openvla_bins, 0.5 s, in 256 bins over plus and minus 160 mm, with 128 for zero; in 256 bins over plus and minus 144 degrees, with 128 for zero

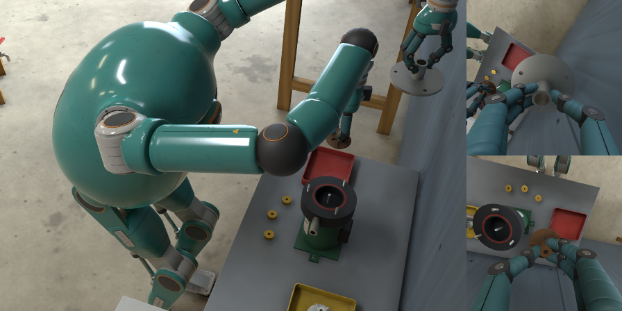R 247 -54 1219, -1 69 72, 9 -72 69, 5, tips 0 -12 145, 12 11 147, -12 9 146. L 427 -208 1201, 0 68 73, 98 -12 12, 18, tips 0 17 145, 12 -17 146, -12 -20 146. Base. Camera 1098, 1 -69 -73

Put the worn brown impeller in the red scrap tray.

144 102 203 128 128 128 0 128 128 128 128 128 128 128 128 128 128 128 128 128 128 128 6 128 128 128 128 128 128 128 128 128 128 128 128
